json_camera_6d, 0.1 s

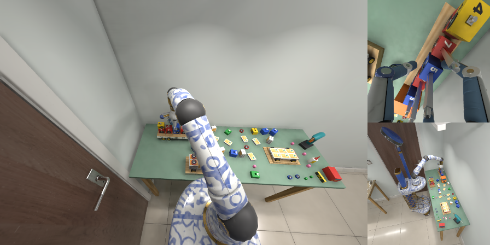R -54 20 860, 1 71 70, 6 -70 71, 58, tips 0 -36 146, 33 18 146, -33 19 147. Base. Camera 798, 0 -66 -75
{"arm": {"position": [-0.054, 0.020, 0.860], "rotation": [-0.998, -0.037, 0.045, 0.058, -0.703, 0.709], "gripper": 0.058, "thumb": [0.000, -0.036, 0.146], "index": [0.033, 0.018, 0.146], "middle": [-0.033, 0.019, 0.147]}, "base": [0.000, 0.000, 0.000]}

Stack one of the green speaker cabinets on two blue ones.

{"arm": {"position": [-0.054, 0.019, 0.859], "rotation": [-0.998, -0.037, 0.045, 0.058, -0.703, 0.709], "gripper": 0.058, "thumb": [0.000, -0.037, 0.147], "index": [0.032, 0.019, 0.147], "middle": [-0.032, 0.018, 0.147]}, "base": [0.000, 0.000, 0.000]}
